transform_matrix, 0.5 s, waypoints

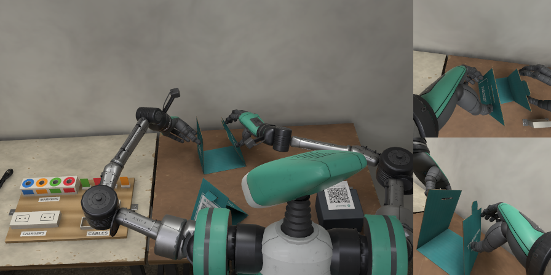R 615 188 111, 28 54 -79, 74 40 54, 71, tips 15 4 124, 21 89 126, 4 90 125, -12 90 122, -28 91 108. L 578 315 119, -5 -72 -69, -84 -34 42, 71, tips 14 -4 124, 21 -89 125, 4 -90 125, -12 -90 122, -27 -92 108. Base. Camera -584 77 1247, 71 12 -69, 11 -99 -7
right matrix: -0.605 0.744 0.284 0.615 0.743 0.398 0.539 0.188 0.288 0.537 -0.793 0.111; gripper: 0.071; thumb: 0.015 0.004 0.124; index: 0.021 0.089 0.126; middle: 0.004 0.090 0.125; ring: -0.012 0.090 0.122; little: -0.028 0.091 0.108
left matrix: 0.538 -0.841 -0.053 0.578 -0.603 -0.339 -0.722 0.315 0.590 0.421 -0.690 0.119; gripper: 0.071; thumb: 0.014 -0.004 0.124; index: 0.021 -0.089 0.125; middle: 0.004 -0.090 0.125; ring: -0.012 -0.090 0.122; little: -0.027 -0.092 0.108
base: 0.000 0.000 0.000

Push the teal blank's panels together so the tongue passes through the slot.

right matrix: -0.710 0.684 0.169 0.608 0.661 0.564 0.495 0.212 0.243 0.463 -0.853 0.091; middle: 0.004 0.091 0.125; ring: -0.012 0.091 0.122; little: -0.028 0.091 0.109
left matrix: 0.566 -0.823 0.046 0.579 -0.462 -0.363 -0.810 0.308 0.683 0.436 -0.585 0.113; thumb: 0.015 -0.004 0.124; index: 0.021 -0.090 0.125; little: -0.028 -0.092 0.108
